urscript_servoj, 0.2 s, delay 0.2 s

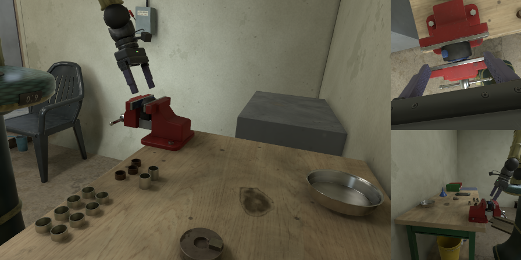R joints -65 28 -8 128 -57 20 112, 345 321 161, 40 0 -91, 0 -100 0, 96. Torso joints 798. Camera 766 -424 320, -28 90 -33, 94 32 7
servoj([-1.1362, 0.4862, -0.1393, 2.2391, -0.9923, 0.3422, 1.9541])
rq_move(32)
set_torso([0.798])

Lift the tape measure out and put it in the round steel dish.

servoj([-1.1653, 0.5633, -0.2087, 2.2232, -1.0561, 0.2772, 2.0120])
rq_move(43)
